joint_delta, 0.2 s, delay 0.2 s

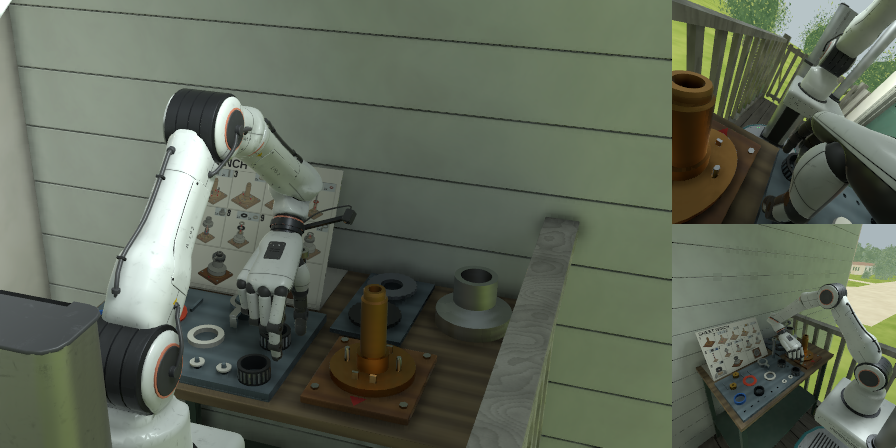R joints 1 37 91 -43 116 147, 494 -55 80, -10 -12 -99, -99 5 10, 56, tips 21 13 177, 22 119 178, 9 62 105, -14 57 94, -31 56 85. Torso joints 500. Base. Camera -803 -580 952, 86 29 -42, 32 -95 1

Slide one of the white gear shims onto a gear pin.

R472482531520474518491t500506499i500493498m500500500r499500500l500500500 B500500500
